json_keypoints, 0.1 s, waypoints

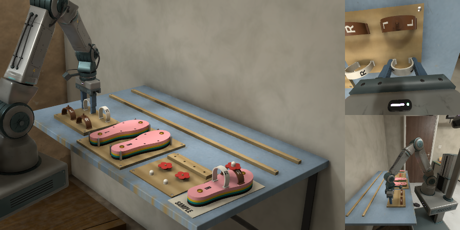R 480 94 30, 0 0 -100, 21 98 0, 53. Base. Camera -775 -1236 719, 75 55 -37, 60 -80 3
{"arm": {"points": [480.0, 93.7, 150.1, 471.8, 58.0, 30.1, 487.4, 129.8, 30.1]}, "base": [0.0, 0.0, 0.000]}

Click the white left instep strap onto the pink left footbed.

{"arm": {"points": [479.7, 94.1, 155.8, 473.0, 64.3, 35.9, 486.1, 123.6, 35.8]}, "base": [0.8, 0.0, 0.001]}
